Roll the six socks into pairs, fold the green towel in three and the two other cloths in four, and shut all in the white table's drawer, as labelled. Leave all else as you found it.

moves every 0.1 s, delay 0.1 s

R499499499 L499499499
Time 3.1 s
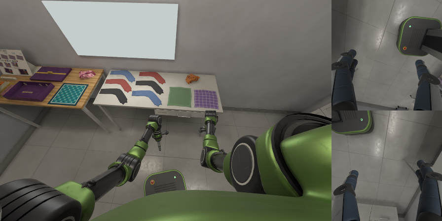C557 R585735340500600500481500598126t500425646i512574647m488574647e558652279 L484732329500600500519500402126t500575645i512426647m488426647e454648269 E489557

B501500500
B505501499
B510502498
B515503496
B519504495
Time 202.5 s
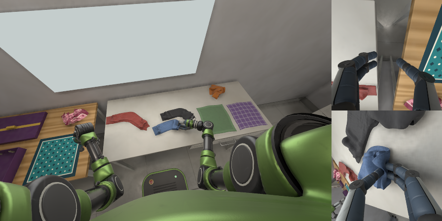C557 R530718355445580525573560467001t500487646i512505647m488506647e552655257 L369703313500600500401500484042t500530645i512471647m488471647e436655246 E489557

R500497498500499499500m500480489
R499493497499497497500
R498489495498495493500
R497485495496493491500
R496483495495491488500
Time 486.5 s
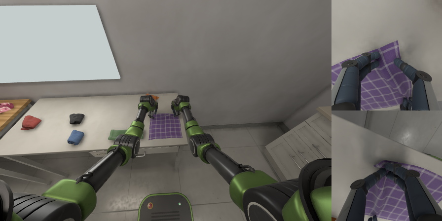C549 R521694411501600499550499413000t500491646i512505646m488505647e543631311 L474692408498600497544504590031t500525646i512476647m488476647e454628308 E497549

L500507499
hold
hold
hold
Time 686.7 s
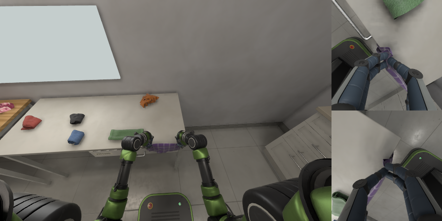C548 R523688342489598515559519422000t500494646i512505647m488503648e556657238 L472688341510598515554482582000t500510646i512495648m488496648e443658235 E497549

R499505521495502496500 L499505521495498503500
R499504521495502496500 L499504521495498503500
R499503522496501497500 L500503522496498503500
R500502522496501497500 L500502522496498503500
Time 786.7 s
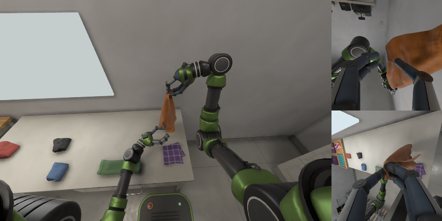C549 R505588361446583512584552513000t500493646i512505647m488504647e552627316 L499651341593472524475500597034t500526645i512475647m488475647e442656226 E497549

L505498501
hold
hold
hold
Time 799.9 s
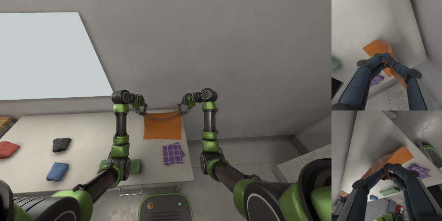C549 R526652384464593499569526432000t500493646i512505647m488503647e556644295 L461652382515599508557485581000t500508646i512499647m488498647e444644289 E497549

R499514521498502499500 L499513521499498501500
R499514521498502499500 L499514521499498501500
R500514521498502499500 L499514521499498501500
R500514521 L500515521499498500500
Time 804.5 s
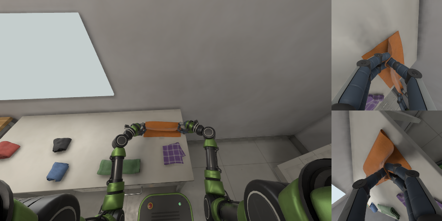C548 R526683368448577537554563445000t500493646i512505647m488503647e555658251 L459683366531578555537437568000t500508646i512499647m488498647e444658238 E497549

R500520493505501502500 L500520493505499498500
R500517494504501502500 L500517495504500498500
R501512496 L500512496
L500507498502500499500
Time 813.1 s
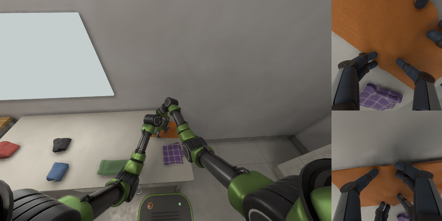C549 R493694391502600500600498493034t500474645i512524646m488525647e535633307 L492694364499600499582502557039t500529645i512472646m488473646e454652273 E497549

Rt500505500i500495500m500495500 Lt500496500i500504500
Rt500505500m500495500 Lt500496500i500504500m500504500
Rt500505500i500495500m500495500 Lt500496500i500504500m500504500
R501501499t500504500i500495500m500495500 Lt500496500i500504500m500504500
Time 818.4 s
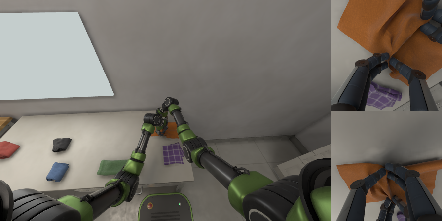C549 R493691390502600499600498493000t500491645i512505647m488506647e535633306 L492690363498600499582502557000t500515646i512498646m488499647e454652273 E497549

R500476499 L500476499
R501476499 L500476499
R500476500 L500477499
R501476500 L500477499
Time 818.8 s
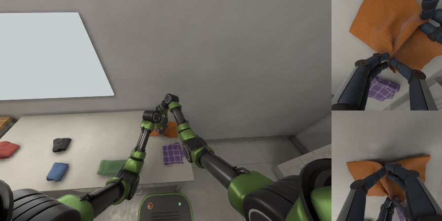C549 R493683390502600500600498493000t500491645i512505647m488506647e535633307 L492683364499600499582502557000t500515646i512498646m488499647e454651275 E497549

R500476500 L501477499
R501476499 L501477498
R501476499 L501477498
R502475500 L501477498
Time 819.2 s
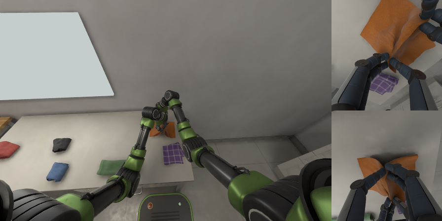C549 R493677390502600500600498493000t500491645i512505647m488506647e535633307 L492676363499600499582502557000t500515646i512498646m488499647e455650276 E497549

R502475500 L502477499
R502476500 L502477499
R502477500 L503477499
R503476500 L503477499
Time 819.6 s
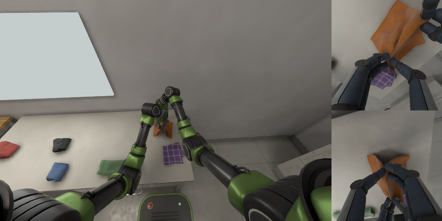C549 R494669390502600500600498493000t500491645i512505647m488506647e535632308 L493669363499600499582502557000t500515646i512498646m488499647e456649278 E497549

R503476499 L503478499
R504476499 L504478499
R504477499 L504478498
R503480500 L503481499
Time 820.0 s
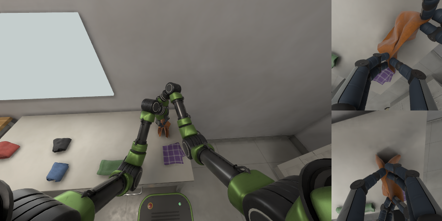C549 R495662390502600500600498493000t500491645i512505647m488506647e535631309 L494662364499600499582502557000t500514646i512498646m488499647e457647281 E497549

R502485500 L502486498
hold
hold
R501498499
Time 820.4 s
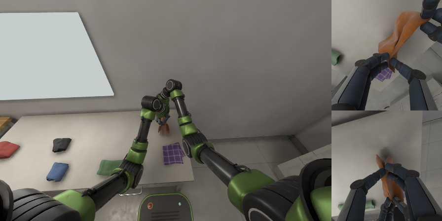C549 R495658390502600500600498493000t500491645i512505647m488506647e535629311 L495657364498600499582502557000t500515646i512498646m488499647e458646284 E497549

hold
hold
hold
L500499499
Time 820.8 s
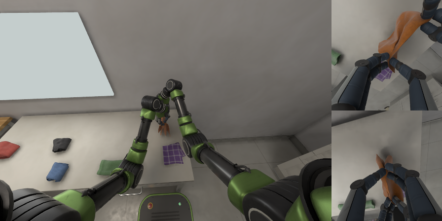C549 R496657390502600500600498493000t500491645i512505647m488506647e535629311 L495657363498600499582502557000t500515646i512498646m488499647e458646284 E497549

hold
hold
hold
hold
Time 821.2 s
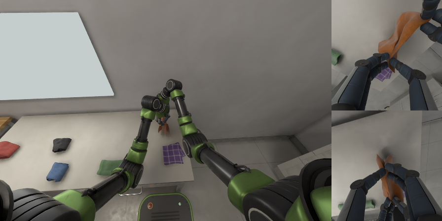C549 R496657390502600500600498493000t500491645i512505647m488506647e535629311 L495657364498600499582502557000t500515646i512498646m488499647e458646284 E497549

hold
hold
hold
hold
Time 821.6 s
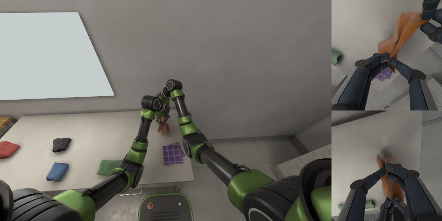C549 R496657390502600500600498493000t500491645i512505647m488506647e535629311 L495657364498600499582502557000t500515646i512498646m488499647e458646284 E497549

hold
hold
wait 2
L501499498
R504499499 L504499498501501500500
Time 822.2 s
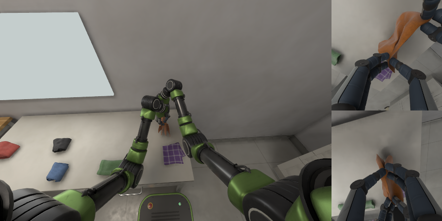C549 R496657390502600500600498493000t500491645i512505647m488506647e535629311 L495657364498600499582502557000t500515646i512498646m488499647e458646284 E497549

R508499500 L509499498502501499500
R514499500500500501500 L514500499503502498500
R518499500 L518500499503503498500
R521500500500500502500 L520500499504504497500
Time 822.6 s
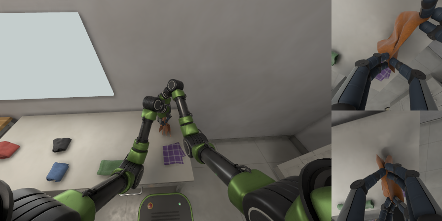C549 R499657390501600500600499493000t500491645i512505647m488506647e537630310 L498657364500600501583499555000t500515646i512498646m488499647e459646283 E497549

R522500500 L521500498504504497500
R522500500500500502500 L521500498504504497500
R522499500 L521500498504504497500
R522500500500500501500 L521500499504504497500
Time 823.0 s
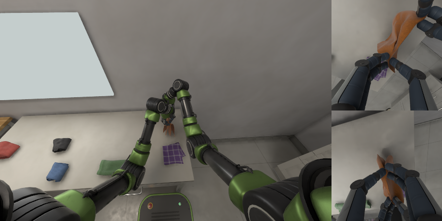C549 R505658391499600500600501493000t500491645i512505647m488506647e540631310 L504658364503600505585495552000t500514646i512498646m488499647e460646282 E497549

R522500500500500501500 L521500499504504497500
R521500500500500502500 L521500499504504497500
R521500500 L521500498504504497500
R521500500 L521500498504504497500
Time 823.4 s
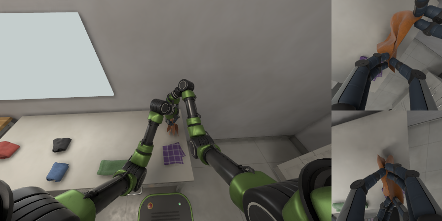C549 R513658391497600499600502493000t500491645i512505647m488506647e544632310 L512658364506599510588490547000t500514646i512498646m488499647e462646281 E497549

R522500500500500501500 L521500498504504497500
R522500500 L520500499504504497500
R521500500500500502500 L521500498504504497500
R521500500 L521500499504504497500
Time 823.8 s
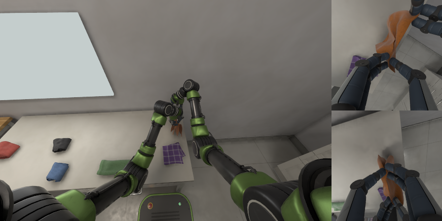C549 R520658391496600499600504493000t500491645i512505647m488506647e548633309 L519658364510599514589485542000t500514646i512498646m488499647e464647280 E497549

R521500500501500502500 L521501498504504497500
R522500500 L521501499504503497500
R522500500500501501500 L521500498504503497500
R523500500500501501500 L522500499504503497500
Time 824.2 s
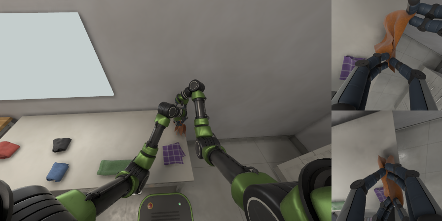C549 R526658391494600500600505493000t500491645i512505647m488506647e550634309 L525659364513598517590481539000t500514646i512498646m488499647e465646280 E497549

R523500500500500501500 L522500499504503497500
R523500500 L523500499504503497500
R523500500500500501500 L522500499504502497500
R523500500500500501500 L523500498504502497500
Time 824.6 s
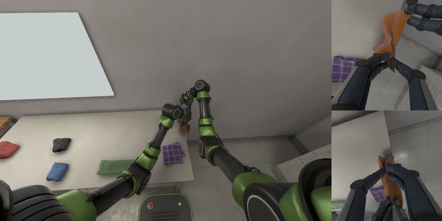C549 R535659391493600500600507493000t500491645i512505647m488506647e555634309 L534659364517596521591477534000t500514646i512498646m488499647e467646279 E497549

R522501500 L522501498504502497500
R521501499500500501500 L521501499503503497500
R520501500500500501500 L520501499503503497500
R519501500500500502500 L519501499504503497500
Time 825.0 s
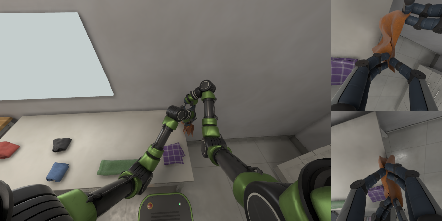C549 R542659392492600500599508493000t500491645i512505647m488506647e558634309 L541659364520595524591473531000t500514646i512498646m488499647e469645279 E497549

R519501500 L518502498504502498500
R517502499 L517502498504502498500
R516503499 L516503498503502498500
R515506499 L515506499
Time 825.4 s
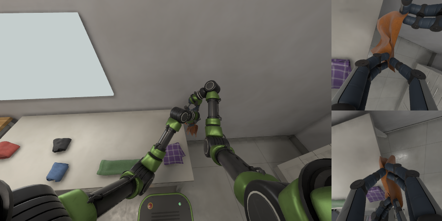C549 R548660392490600499599510493000t500491645i512505647m488506647e561633309 L546660364522594527591470528000t500514646i512498646m488499647e471645279 E497549

R514510500 L514509499
R513514500 L513514499
R512517500 L512517499
R509519499 L509520499
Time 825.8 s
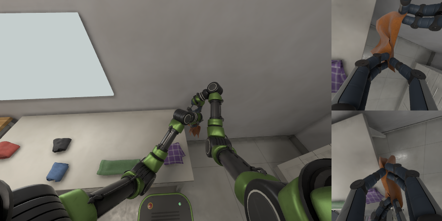C549 R553664392490600499599510493000t500491645i512505647m488506647e563633309 L551664364524593528591469527000t500514646i512498646m488499647e472645279 E497549

R505520499 L506520499
R501520499 L501520499
R498520499 L498520498
R497520499 L496520499
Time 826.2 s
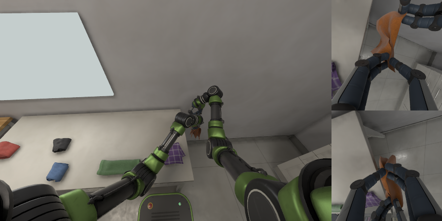C549 R555671392490600499599510493000t500491645i512505647m488506647e564634307 L553671365524593528591469527000t500514646i512498646m488499647e472645278 E497549

R495521499 L495521498
R494520499 L494521499m500511495
R493519499 L493519498
R492517499 L491518499
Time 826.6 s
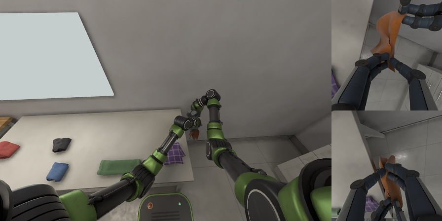C549 R553678392490600499599510493000t500491645i512505647m488506647e563635306 L552678365524593528591469527000t500514646i512498646m488499647e471646277 E497549

R490516499 L490516498
R487516499 L487516498
R484515499500500499500 L485515498
R482513499 L482513498
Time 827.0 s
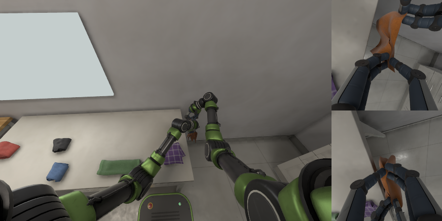C549 R550684392490600499599510493000t500491645i512505647m488506647e562636305 L549684364524593528591469527000t500514646i512498646m488499647e469648275 E497549

R481511499501500498500 L481511499
R480508499 L480509498
R480506498501500498500 L480507498
R479505498500500498500 L480505498
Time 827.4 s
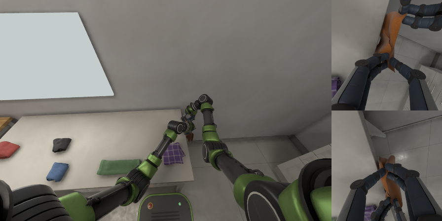C549 R544688392492600500599508493000t500491645i512505647m488506647e559637305 L543688364524593528591469527000t500514646i512498646m488499647e466649273 E497549

R478504498500500497500 L479504498
R478503499500500497500 L479503499
R478503499500500497500 L479503498
R478502499501500497500 L478503498
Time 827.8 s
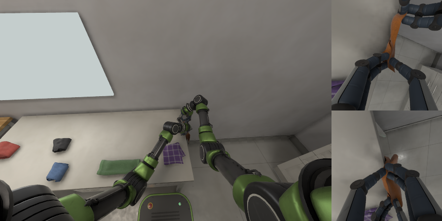C549 R537689392495600499600505493000t500491645i512505647m488506647e556638304 L536690364524593528591469527000t500514645i512498646m488499647e462651271 E497549

R478502498501500497500 L478502498
R478501498501500497500 L478501498
R477501499500500496500 L478501498
R478500499500500496500 L479500499500500499500
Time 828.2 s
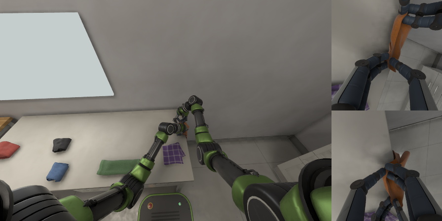C549 R530690391499600500600501493000t500491645i512505647m488506647e552638304 L529691364524593528591469527000t500514645i512498646m488499647e459652268 E497549

R477500499500500496500 L478501499
R478500499500501496500 L478501498
R478500498500500496500 L478500498
R478500498501500496500 L479500498
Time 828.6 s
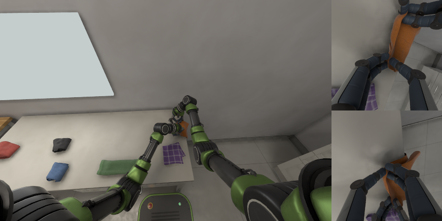C549 R523691391504600499600496493000t500491645i512505647m488506647e547637304 L521691364525593528591468527000t500514645i512498646m488499647e455654265 E497549

R478501498501500496500 L479501498
R478501499501500496500 L479500498500500499500
R478500499500500496500 L479500499
R478500499500500496500 L479500499
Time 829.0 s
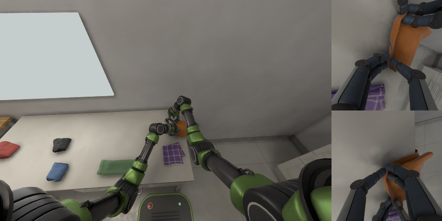C549 R516691391508600500599492493000t500491645i512505647m488506647e544637304 L515691364525593528591467527000t500514645i512498646m488499647e453654264 E497549

R478499499500500496500 L479501498
R479500499500500496500 L479500498500500499500
R479500498501500495500 L479500498
R479500498501500495500 L478500498500500498500
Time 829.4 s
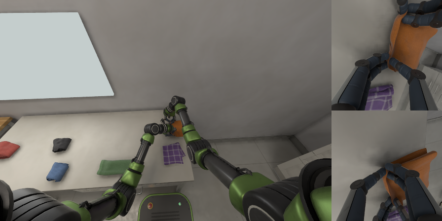C549 R510691391513599500599487493000t500491645i512505647m488506647e540635305 L508692364526592528590466527000t500514645i512498646m488499647e451655262 E497549

R478500498501500495500 L479500498
R478499499500500496500 L478500499
R478500499500500496500 L479500499500500499500
R478500499500500496500 L479500499500500499500
